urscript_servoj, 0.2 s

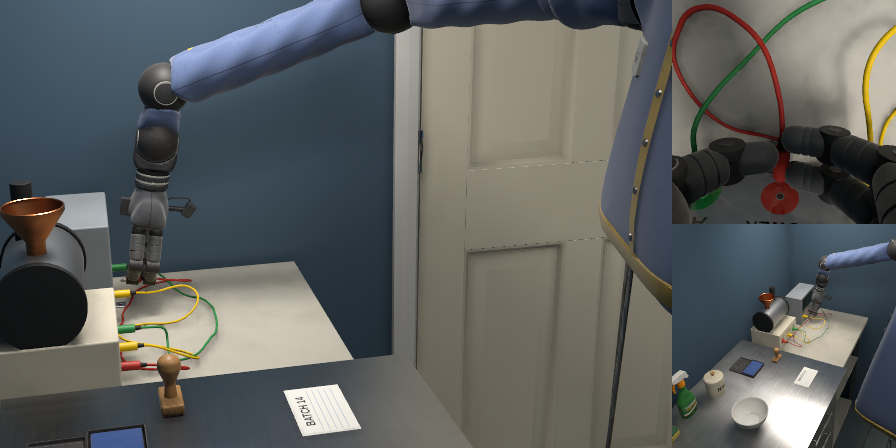R joints 81 54 -102 68 -59 2 1, 888 -605 48, 18 4 -98, -25 97 0, 3, tips 0 -16 160, 15 8 160, -15 12 161. Torso joints 849. Base. Camera 486 1128 710, 2 -95 -31, -100 -2 -1
servoj([1.4174, 0.9505, -1.7874, 1.1894, -1.0315, 0.0312, 0.0088])
rq_move(250)
set_thumb([0.000, -0.016, 0.160])
set_index([0.015, 0.008, 0.160])
set_middle([-0.015, 0.012, 0.161])
set_torso([0.849])
set_base([0.000, 0.000, 0.0000])

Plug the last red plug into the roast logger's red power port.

servoj([1.4171, 0.9422, -1.7868, 1.1783, -1.0323, 0.0333, 0.0063])
rq_move(255)
set_thumb([0.000, 0.001, 0.150])
set_index([0.015, -0.005, 0.153])
set_middle([-0.015, -0.004, 0.152])
set_base([0.000, 0.000, -0.0004])
